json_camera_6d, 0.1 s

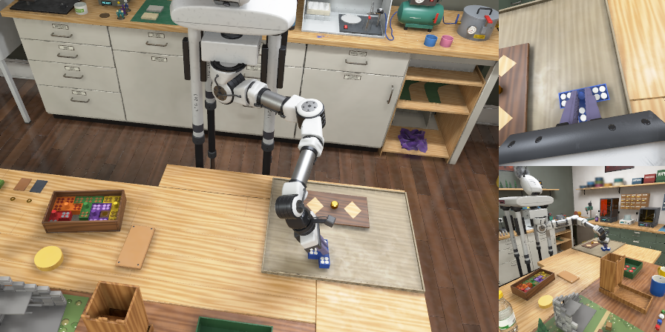R 231 254 1334, 53 63 57, -4 69 -72, 13. Base. Camera 1137, 3 -73 -68
{"arm": {"position": [0.231, 0.254, 1.334], "rotation": [0.845, -0.362, -0.393, -0.040, 0.692, -0.721], "gripper": 0.013}, "base": [0.000, 0.000, 0.000]}

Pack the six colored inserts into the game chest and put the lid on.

{"arm": {"position": [0.231, 0.243, 1.323], "rotation": [0.845, -0.361, -0.394, -0.040, 0.692, -0.721], "gripper": 0.000}, "base": [0.000, 0.000, 0.000]}
